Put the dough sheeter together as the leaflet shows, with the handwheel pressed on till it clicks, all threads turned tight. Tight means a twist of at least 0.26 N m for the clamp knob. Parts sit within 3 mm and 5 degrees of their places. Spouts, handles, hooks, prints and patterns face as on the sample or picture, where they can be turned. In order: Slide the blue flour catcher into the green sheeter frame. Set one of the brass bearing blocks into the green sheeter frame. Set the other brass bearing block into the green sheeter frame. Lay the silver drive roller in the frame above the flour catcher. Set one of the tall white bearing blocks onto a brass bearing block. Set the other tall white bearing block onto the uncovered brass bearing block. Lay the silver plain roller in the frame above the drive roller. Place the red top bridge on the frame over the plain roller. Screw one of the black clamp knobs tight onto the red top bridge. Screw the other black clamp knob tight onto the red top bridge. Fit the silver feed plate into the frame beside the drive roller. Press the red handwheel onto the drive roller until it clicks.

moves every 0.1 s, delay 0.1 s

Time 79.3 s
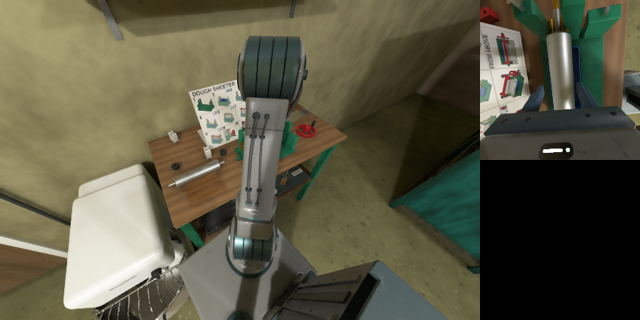C550 R529637403510597522548515414064e510532317 E462550

R459468496498527507500
R458471495498533509500
R456481493498535509500
R452492492498536508500
R449505490497537507500
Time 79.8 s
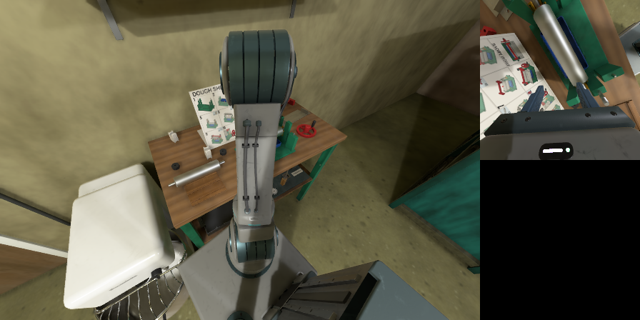C550 R508621401507599515499515401064e503530311 E462550

R448515488496537507500
R449521487496537507500
R449525486496537506500
R449527486496536505500
R450526487496534504500
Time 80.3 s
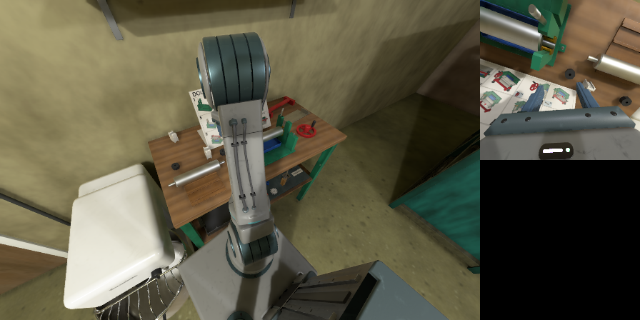C550 R480629395503600505435506424064e494532314 E462550

R455524489497526503500
R461522491498516502500
R474521493499508501500
R487518497
R496514499
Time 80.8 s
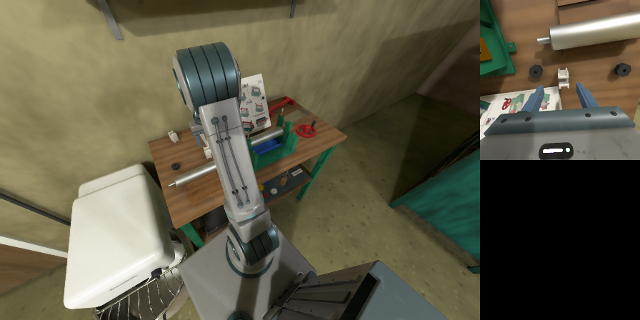C550 R458642389500600500410500456064e484536319 E462550

R499510500
R500506500
hold
hold
hold
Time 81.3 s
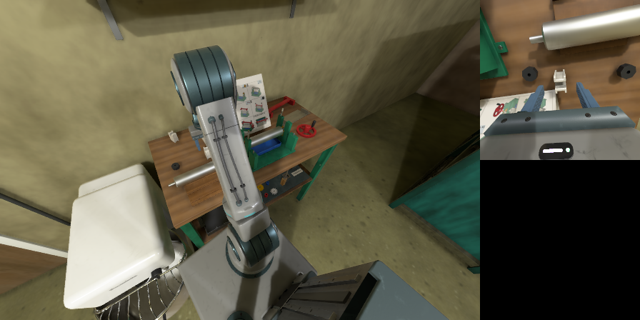C550 R457647389500600500410500457064e482538322 E462550

R500501500500500500486
R500503500
R500507500
R499512501
R499518501
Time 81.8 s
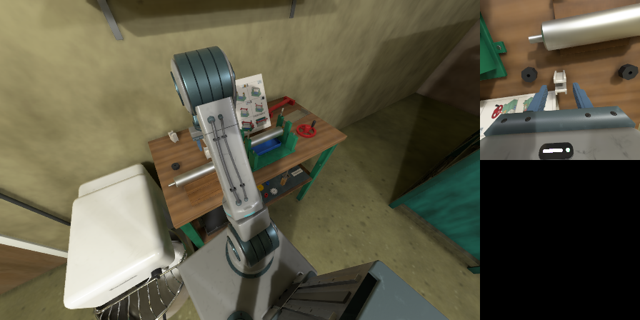C550 R457649389500600500410500457050e482538322 E462550

R500522500
R500518500
R500512500
hold
hold
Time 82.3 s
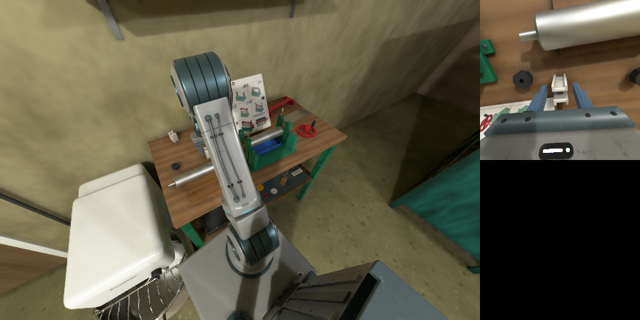C550 R457658389500600500410500457050e480541327 E462550

hold
R500500500500500500460
R500500500500500500460
R500500500500500500468
hold
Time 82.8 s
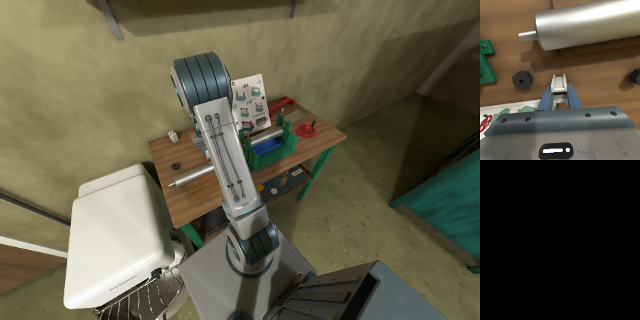C550 R457658389500600500410500457025e480541327 E462550

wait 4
R501493500
R505485500
R517475499
R529468499500499500500
R539462498500498500500
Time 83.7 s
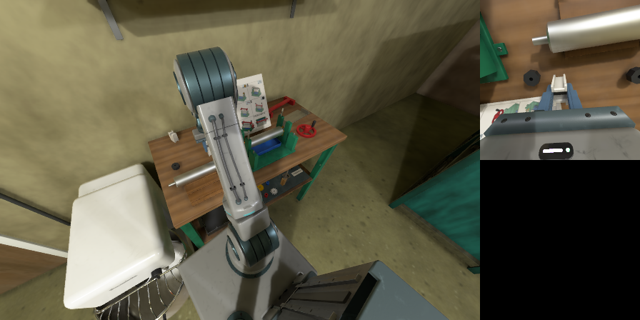C550 R462650389500600500410500456025e483539323 E462550

R544459498
R546457498499498499500
R546457498499498499500
R546458498500498500500
R545461498500498500500
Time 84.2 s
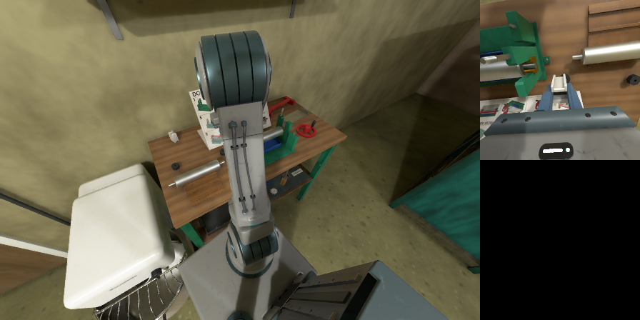C550 R485628388500600500412500453025e496530311 E462550

R539468499
R531477501500499499500
R522487501
R514495501
R507504501
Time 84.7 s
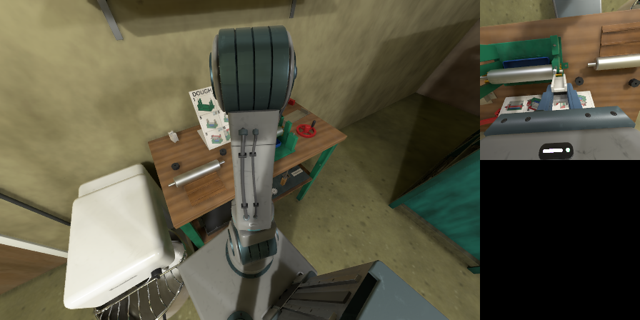C550 R502615388500600500413500451025e502528304 E462550

R502509501
R500508500
R499505500
hold
R500501500
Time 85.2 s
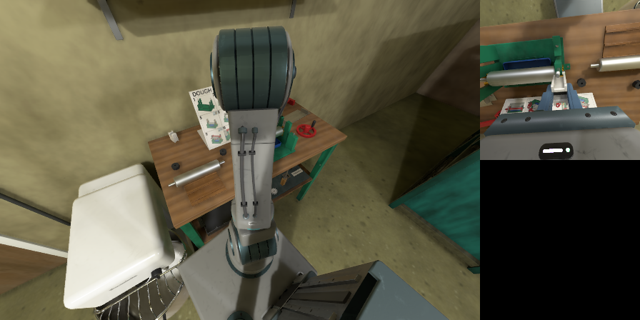C550 R503618388500600500413500451025e502528305 E462550

hold
R500500500
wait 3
R500500500
R500502501
R501504501500499501500
R501505501
R500505500
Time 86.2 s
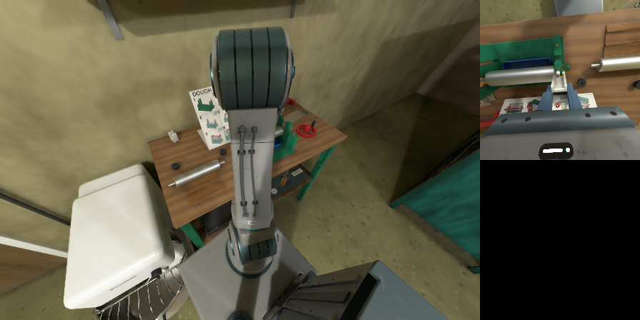C550 R503619388500600500413500450025e502528306 E462550

R499505500
R500504500
hold
R500500500
hold
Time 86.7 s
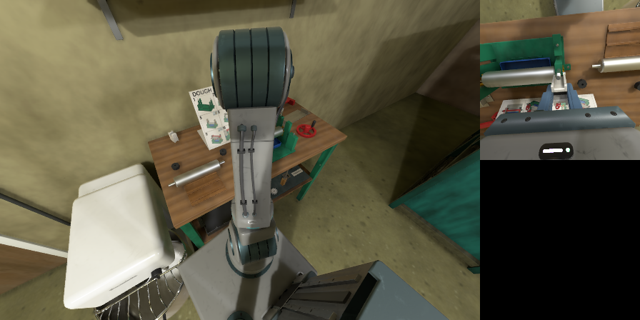C550 R503621388499600500413499450025e502528307 E462550

hold
R500504500
R500509500
R500518500
R500524500
R500524500499501499500
R500520500
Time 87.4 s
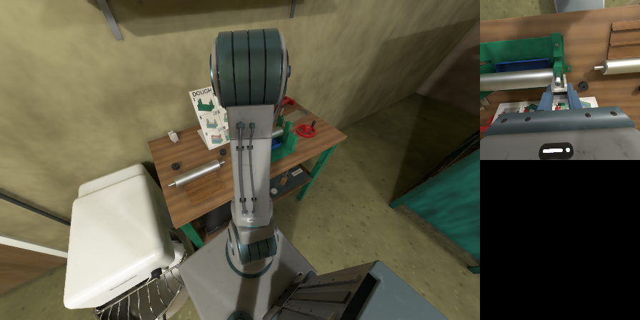C550 R503628388499600500413499450025e501529310 E462550

R500513500500500500500
R500506501
hold
hold
R500501500500500500513
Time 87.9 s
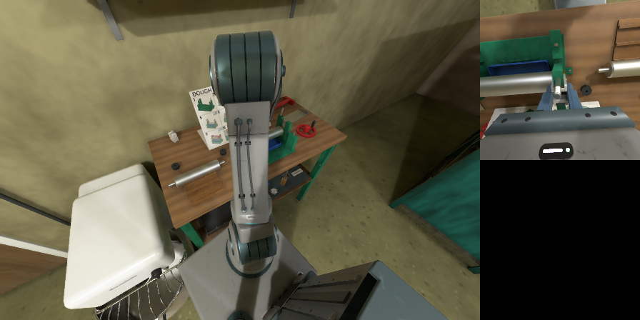C550 R503634388500600499413499451025e500531313 E462550

R500500500
hold
hold
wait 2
R500491500500500500512
R500481500
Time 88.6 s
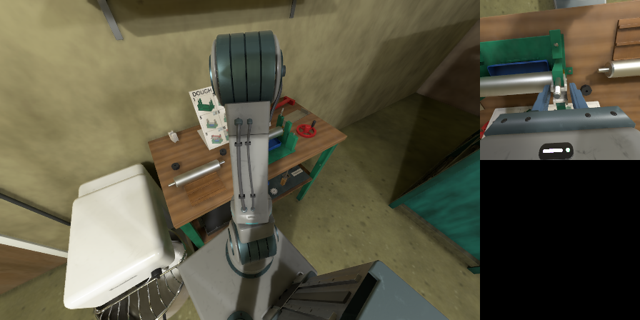C550 R503634388500600499413499451038e500531313 E462550

R501473498
R502470496
R505480490
R509495484
R517512473500498500500
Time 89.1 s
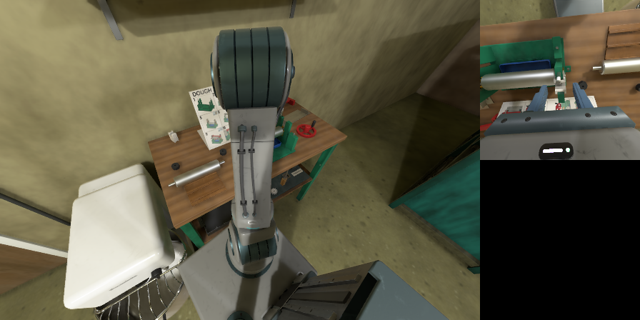C550 R505622386500600500413499451050e502528306 E462550

R524522462500497500500
R530520452500496500500
R532513448500495500500
R527505451500495500500
R518499459499495499500
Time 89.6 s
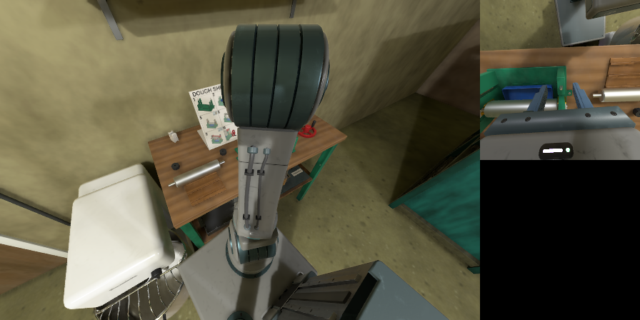C550 R518630365499600500416499446050e507525291 E462550

R505495471499496499500
R491494482499496500500
R472493496500496500500
R456494508500496500500
R445495518500496500500
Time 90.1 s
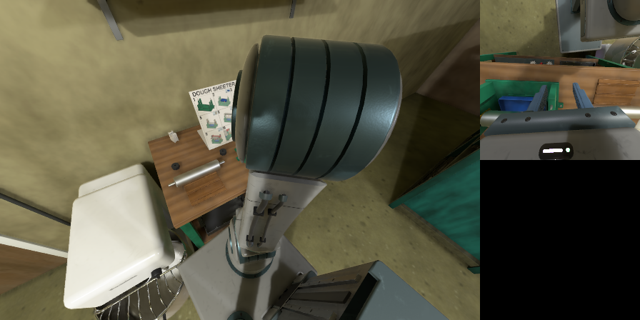C550 R516628352500600500421500439050e509524276 E462550

R441496524499496500500
R439498527500496500500
R439501529500496501500
R441503530500496501500
R442506533500495501500
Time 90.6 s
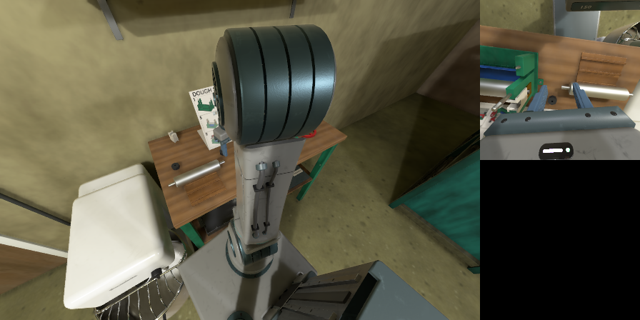C550 R486627364500600499426500433050e504525290 E462550

R443508535501494500500
R445510536501494500500
R446509537500495501500
R446508539500496501500
R446508540501496501500
